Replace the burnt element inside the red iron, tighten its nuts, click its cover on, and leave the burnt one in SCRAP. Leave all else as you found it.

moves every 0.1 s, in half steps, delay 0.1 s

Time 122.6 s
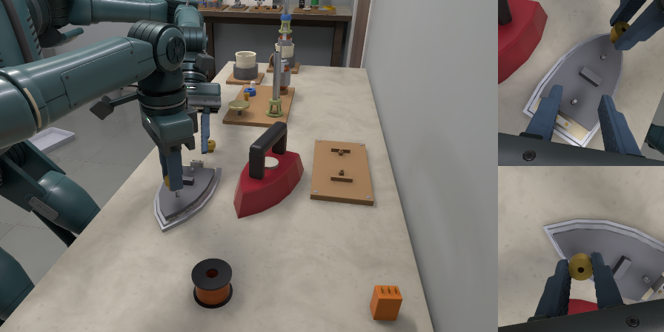C531 R470585379499600499451500587023e428535317 L475586403502575433402487483039e457542513

L500496513480530490500
R500500500502500501500 L503496512479528489500
L503494512480526490500
L501496511484522491500
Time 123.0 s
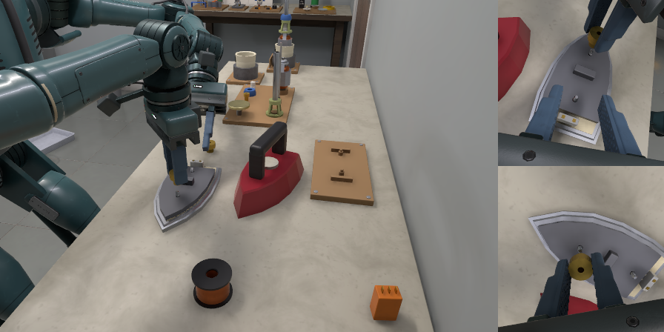C531 R470586383500600500449500586023e430535319 L475585406491564424400494506039e453547518

L500496507486516492500
hold
hold
hold
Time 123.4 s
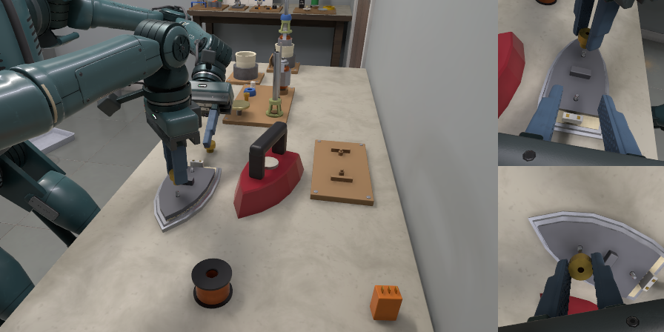C531 R470586383500600501449499586023e430536319 L476584408485557419402500518039e450551520

R498512496498500499500
R495524494
R495528496
R498522499
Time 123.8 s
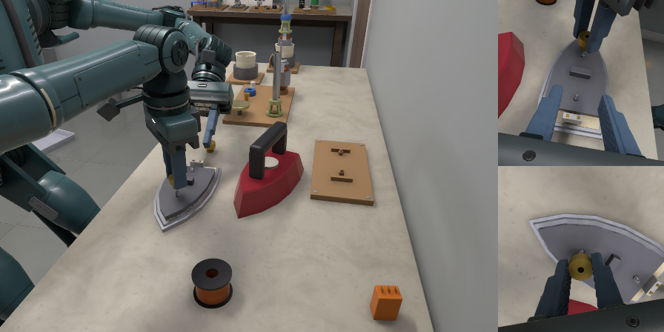C531 R470588382500600500449500586023e429537319 L476584408485557419402500518039e451551520

R500512500
hold
hold
R500502500500516500500
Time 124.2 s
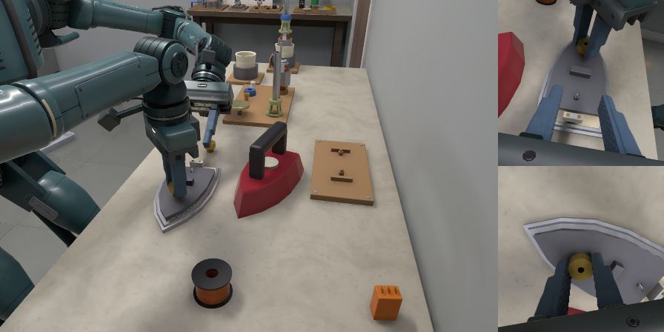C531 R470591382500600500449500586023e429538318 L476584408485557419402500518039e451551520

R500502500500536500500
R500502500499568502500
R500502500499596502500
R500502500500608503500
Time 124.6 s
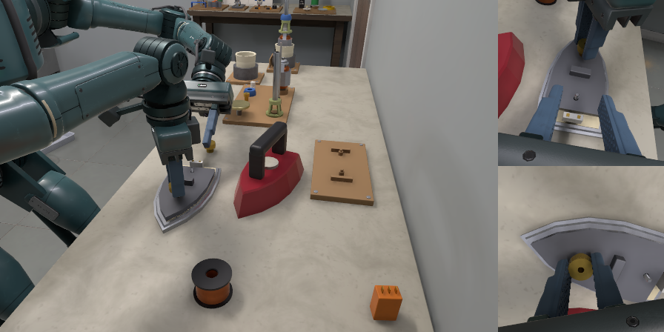C531 R470591382500600499474501597023e429538319 L476584408485557419402500518039e451551520

R500502500502612501500
R500502500502612501500
R500502500500612503500
R500502500500612503500
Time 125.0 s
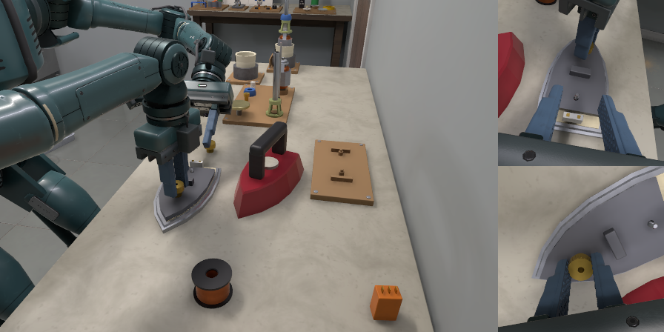C531 R470591382500600500552500585023e429540319 L476584408485557419402500518039e451551520

R500502500502612501500
R500502500500612500500
R500502500500612503500
R500502500500612503500
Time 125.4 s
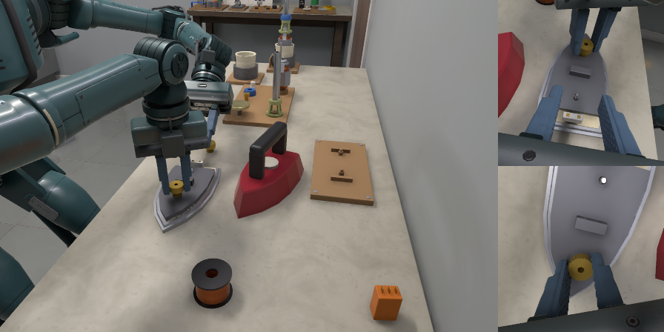C531 R470591382500600500598500519023e429542319 L476584408485557419402500518039e450551520

R500502500500612503500
R500502500500612503500
R500502500500612503500
R500502500500612503500
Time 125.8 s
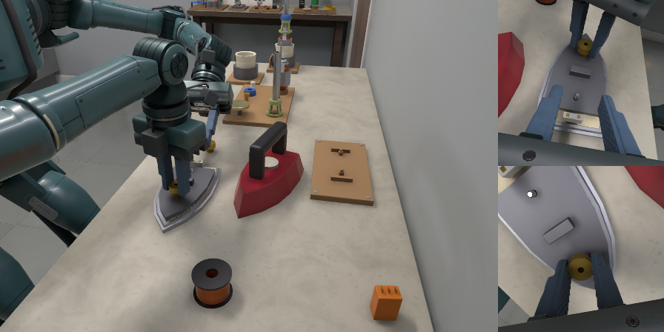C531 R470591382500600500580500441023e428544319 L476584408485557419402500518039e450551520

R500502500500612503500
R500502500502612501500
R500502500502612501500
R500502500502612501500
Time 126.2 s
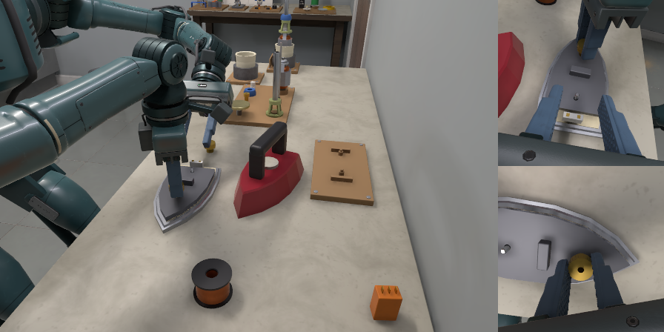C531 R470591382501600500511500401023e428546319 L476584408485557419402500518039e451551520

R500502500502612501500
R500502500502612501500
R501502498502612501500
R501502498502612501500e499506502
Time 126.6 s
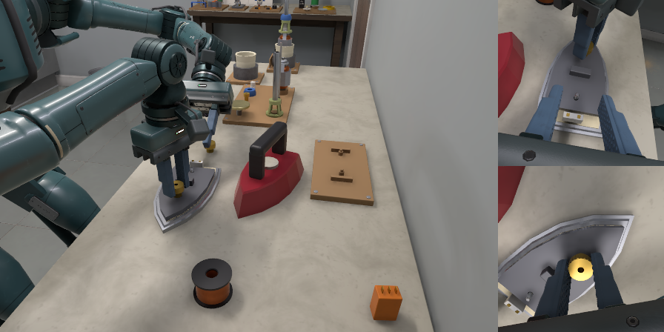C531 R470591382501600500434500425023e428548320 L476584408485557419402500518039e451551520

R501502498502612501500
R501502498500612503500
R501502498500606503500
R500502497500568500500
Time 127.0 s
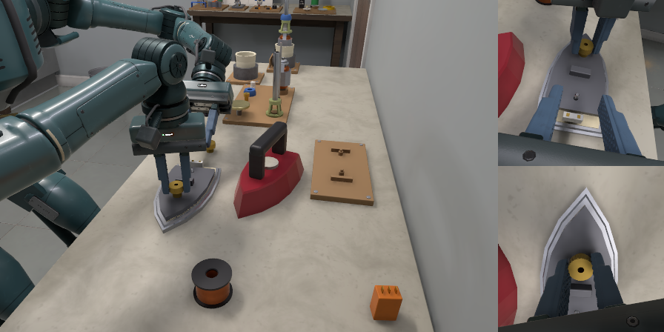C531 R470591382501600500400501498023e428550321 L476584408485557419402500518039e450551520

hold
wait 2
R501502498500500500511
hold
hold
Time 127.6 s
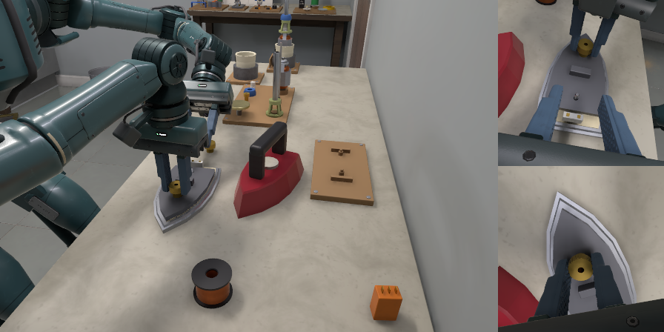C531 R470591382501600500404501528023e428551321 L476584408485557419402500518039e450551520

hold
hold
hold
R500500500
hold
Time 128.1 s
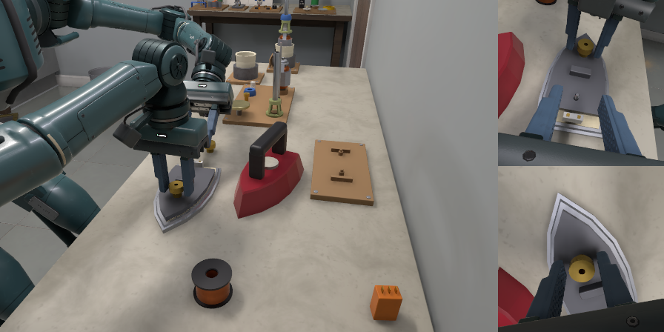C531 R470592382501600500404501528034e428551321 L476584408485557419402500518039e451551519

R499498502500474500500
R500498500500430500500
R500500500500400500500
R500500500500390500500
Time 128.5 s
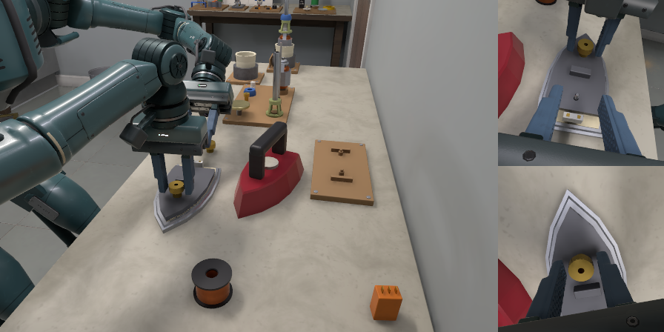C531 R470591382501600500400501504034e428550321 L476584408485557419402500518039e450551520

R500500500501388498500
R500500500501388498500
R500500500500388497500
R500500500500388497500
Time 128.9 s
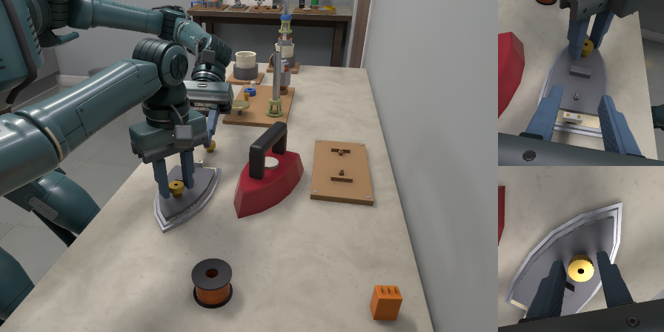C531 R470592382500600501429501430034e428548320 L476584408485557419402500518039e450551520

R500500500498388499500
R500500500500388500500
R499500502500388500500
R500500500501388498500
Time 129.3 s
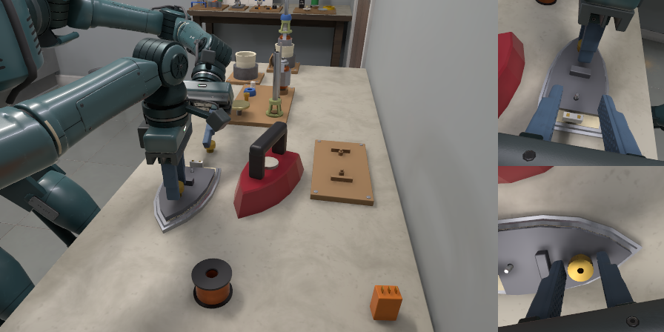C531 R470592382500600500504500400034e428545319 L476584408485557419402500518039e450551520

R500500500501388498500
R500500500501388498500
R500500500500388497500
R500500500498388499500
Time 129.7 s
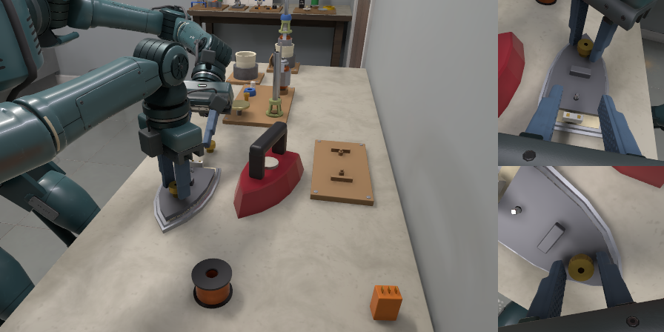C531 R470592382500600501576501435034e428544319 L476584408485557419402500518039e450551520

R500500500498388499500
R500500500500388500500
R500500500501388498500
R500498500501388498500
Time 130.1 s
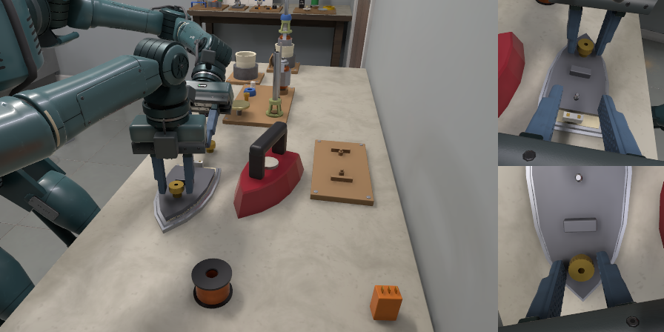C531 R470592382500600500599500513034e429542319 L476584408485557419402500518039e450551520

R500498500500388500500
R500500500498388499500
R500502500498388499500
R500500500501388498500
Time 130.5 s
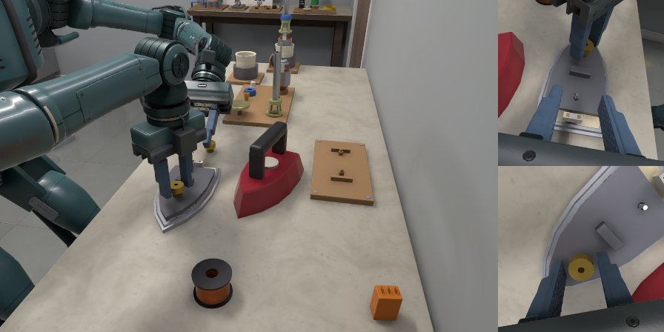C531 R470592382500600500558501582034e429540319 L476584408485557419402500518039e450551520

R502500501500388500500
R500500500500388500500
R500500500500388500500
R501500498500388497500
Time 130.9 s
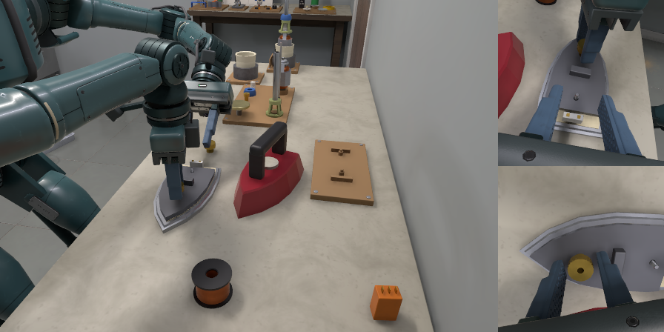C531 R470592382500600500479500598034e429539319 L476584408485557419402500518039e450551520

R500500500500412497500
R500500500500456500500
hold
hold
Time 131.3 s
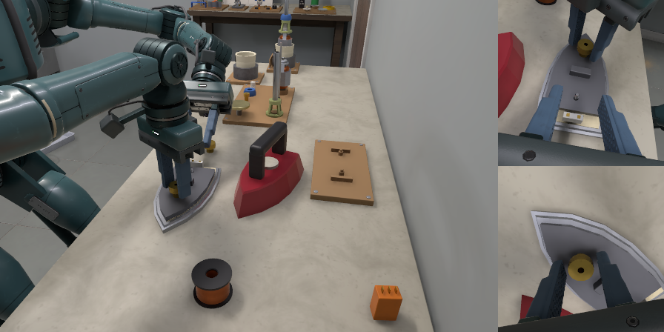C531 R470592382500600500427500568034e429538319 L476584408485557419402500518039e450551520

hold
R500500500500502500466
hold
hold
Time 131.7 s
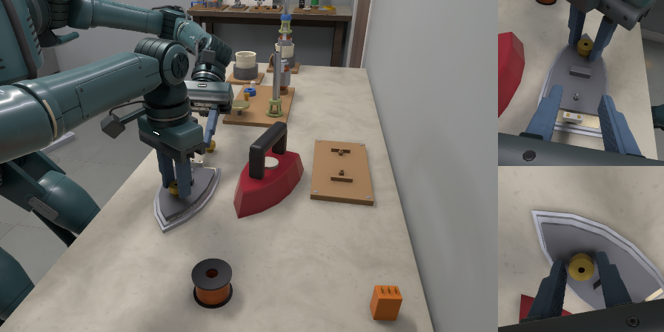C531 R470592382500600500427500568028e429538319 L476584408485557419402500518039e450551520

R500500500
hold
hold
R500500500500508500500
R500502500500524500500
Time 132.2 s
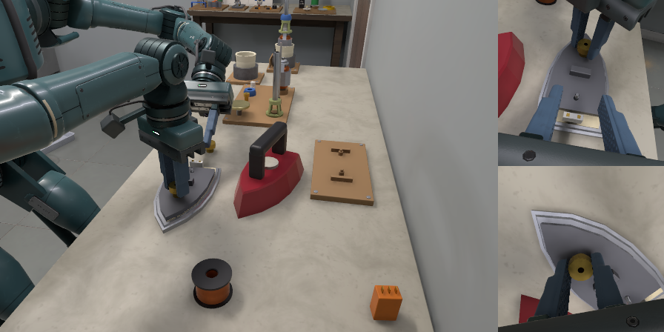C531 R470592382500600500428500569023e429538319 L476584408485557419402500518039e450551520

R500502500500550500500
R500502500500582500500
R500502500500602500500
R500502500500608503500
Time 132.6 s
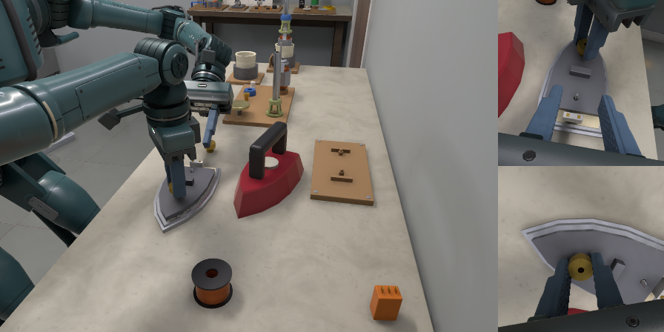C531 R470592382500600499466501594023e429539319 L476584408485557419402500518039e450551520

R500502500500610503500
R500502500502610501500
R500502500502610501500
R500502500502610501500e500500500
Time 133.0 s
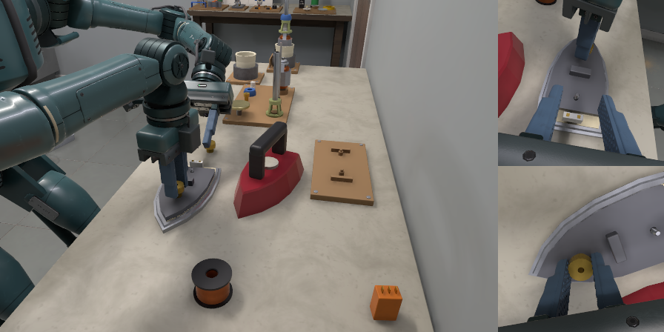C531 R470592382500600500544500590023e429540319 L476584408485557419402500518039e450551520

R500502500502610501500
R500502500502610501500
R500502500500608503500
R500502500500608503500
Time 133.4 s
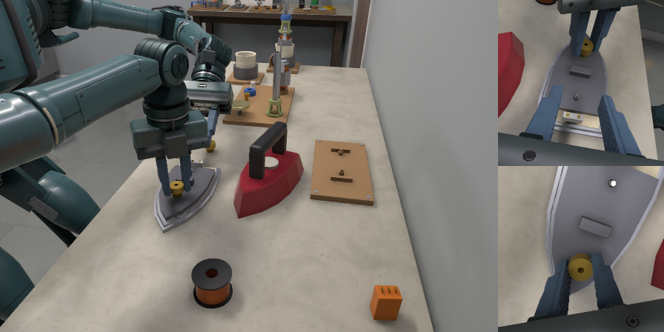C531 R470592382500600500595500530023e429541319 L476584408485557419402500518039e450551520

R500502500500610500500
R500502500499610502500
R500502500500610503500
R500502500502610501500
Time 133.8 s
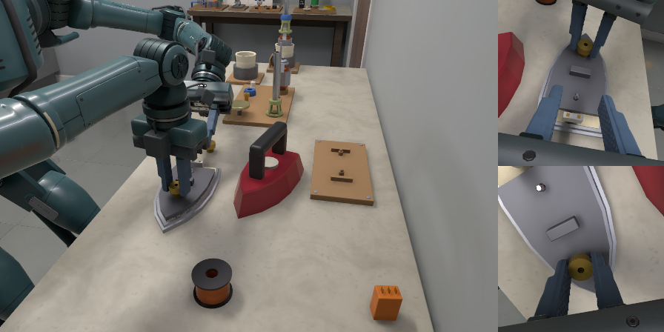C531 R470592382500600500588500452023e429543319 L476584408485557419402500518039e450551520

R500500500502610501500
R500500500500610503500
R500500500500610503500
R500500500502610501500
